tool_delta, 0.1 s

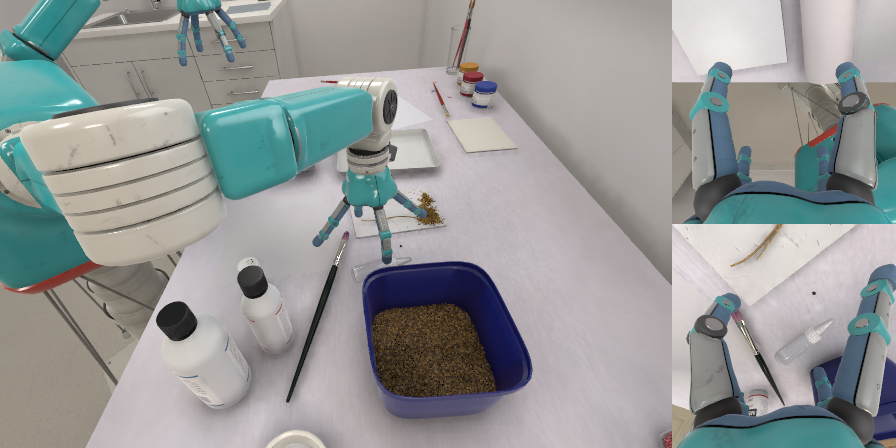R 28 386 389, 2 100 -9, 29 -9 -95, 116, tips 0 -64 124, 94 0 110, 0 65 124, -94 0 110. L -288 182 783, 0 100 0, 69 0 -72, 126, tips 0 73 123, 73 0 123, 0 -73 123, -73 0 123. Camera 444, -6 68 73, 100 8 0

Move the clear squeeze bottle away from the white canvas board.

R495511504500500500484t500508499i502500498m500490499r497500497 L500500500
